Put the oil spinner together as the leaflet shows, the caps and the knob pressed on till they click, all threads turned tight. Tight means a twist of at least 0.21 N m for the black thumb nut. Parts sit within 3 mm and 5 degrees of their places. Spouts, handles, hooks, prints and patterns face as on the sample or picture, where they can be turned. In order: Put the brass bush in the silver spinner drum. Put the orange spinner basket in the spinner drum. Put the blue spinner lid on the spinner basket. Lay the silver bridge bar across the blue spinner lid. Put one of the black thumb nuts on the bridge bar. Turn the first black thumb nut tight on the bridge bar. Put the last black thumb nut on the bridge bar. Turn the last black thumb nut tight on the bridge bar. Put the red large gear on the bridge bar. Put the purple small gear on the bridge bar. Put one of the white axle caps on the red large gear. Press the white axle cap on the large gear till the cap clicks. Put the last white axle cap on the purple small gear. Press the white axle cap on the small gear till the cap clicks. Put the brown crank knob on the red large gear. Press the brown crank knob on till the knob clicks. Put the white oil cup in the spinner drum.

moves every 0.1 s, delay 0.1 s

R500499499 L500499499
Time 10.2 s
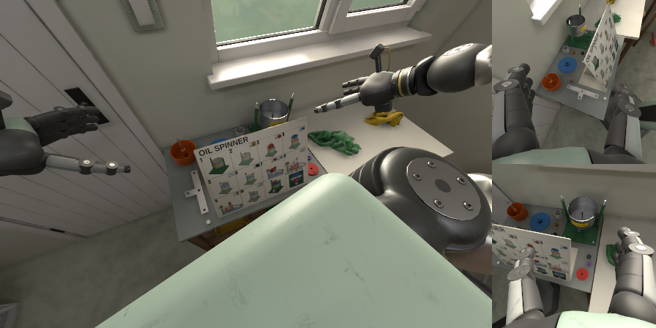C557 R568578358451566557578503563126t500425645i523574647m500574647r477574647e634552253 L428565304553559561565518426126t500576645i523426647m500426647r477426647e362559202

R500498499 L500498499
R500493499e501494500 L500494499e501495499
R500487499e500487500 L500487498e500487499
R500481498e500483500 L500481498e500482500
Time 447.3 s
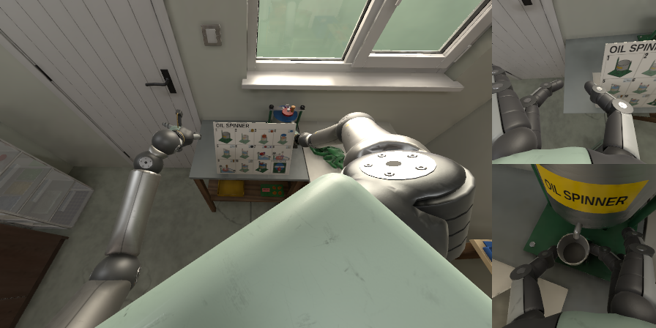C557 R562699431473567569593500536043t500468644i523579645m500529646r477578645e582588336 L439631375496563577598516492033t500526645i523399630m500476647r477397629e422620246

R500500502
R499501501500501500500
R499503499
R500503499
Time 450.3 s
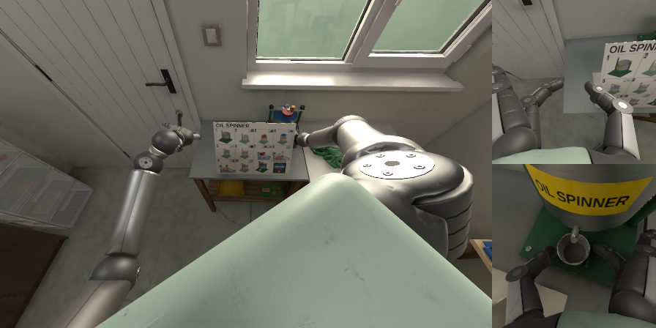C557 R562700433475567570594500533060t500461645i523600632m500538646r477602629e580590336 L439631375496563577598516492033t500526645i523399630m500476647r477397629e422620246

R503494491500496500500
R503493489500495500500i500503498
R504491485500495500500
R507489481500496500500i500504496
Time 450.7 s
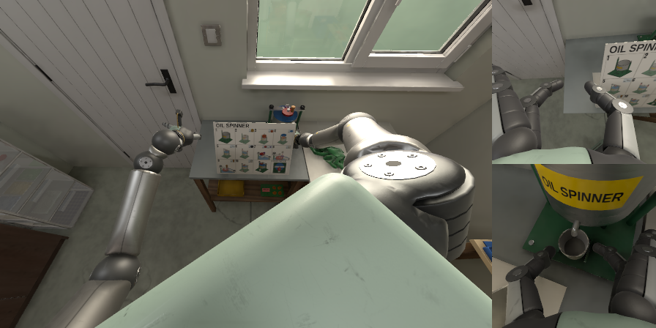C557 R563699430472567569593500537060t500461645i523599632m500538646r477602629e583588336 L439631375496563577598516492033t500526645i523399630m500476647r477397629e422620246

R512485476i500502498
R515482472
R518480469
R518479468
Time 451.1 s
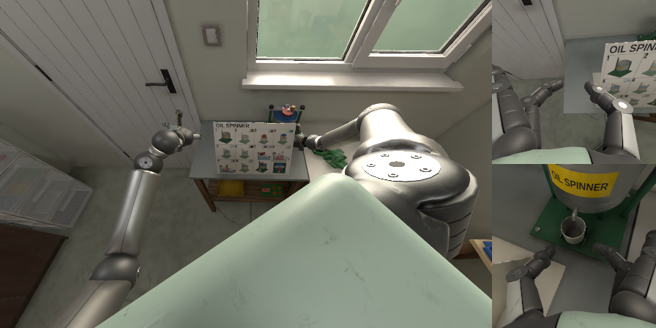C557 R568693420470567568592500540060t500461645i523602629m500538646r477602629e594578334 L439631375496563577598516492033t500526645i523399630m500476647r477397629e422620246

R517479469
R515482472500499500500
R512486480
R508491486
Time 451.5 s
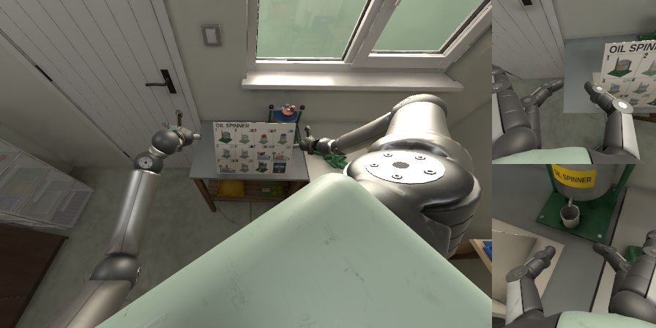C557 R576685406470567568591500541060t500461645i523603629m500538646r477602629e608566326 L439631375496563577598516492033t500526645i523399630m500476647r477397629e422620246

R503495493
R500498497
hold
hold
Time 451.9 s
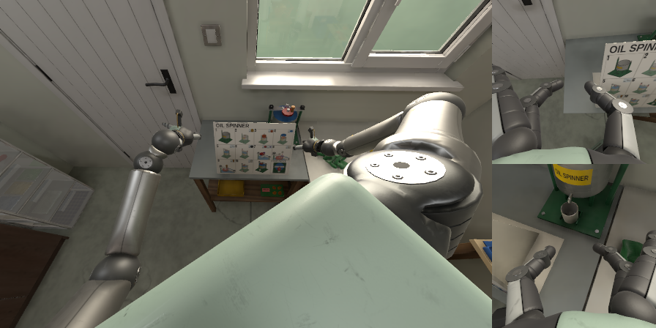C557 R577683404470567568591500541060t500461645i523603629m500538646r477602629e610565325 L439631375496563577598516492033t500526645i523399630m500476647r477397629e422620246

hold
hold
hold
hold
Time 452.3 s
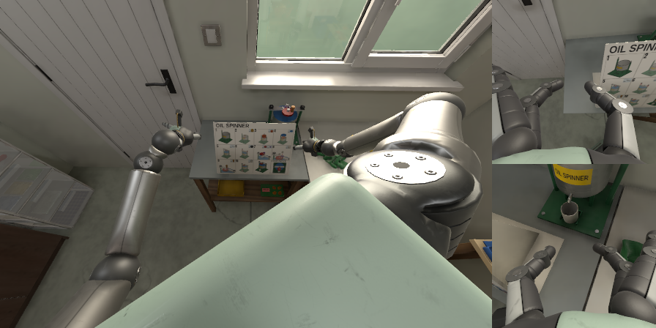C557 R577683404470567568591500541060t500461645i523603629m500538646r477602629e610565325 L439631375496563577598516492033t500526645i523399630m500476647r477397629e422620246

hold
hold
hold
hold
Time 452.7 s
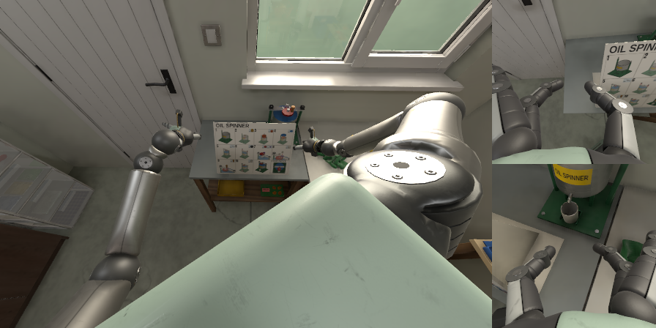C557 R577683404470567568591500541060t500461645i523603629m500538646r477602629e610565325 L439631375496563577598516492033t500526645i523399630m500476647r477397629e422620246

done
